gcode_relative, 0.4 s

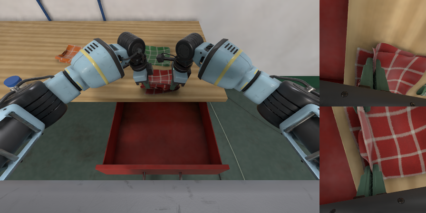R 620 -59 831, 10 19 -98, 100 0 10, 3. L 627 56 830, 9 -18 -98, 100 1 9, 3. Base. Head 0 55. Camera 195 0 1275, 57 0 -82, 0 -100 0

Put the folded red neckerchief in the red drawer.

T1 G91 G1 X-0.2 Y-0.6 Z1.5 A0.0 B0.0 C0.0 S0.0
T2 G91 G1 X0.0 Y0.4 Z1.3 A0.0 B0.0 C0.0 S0.1
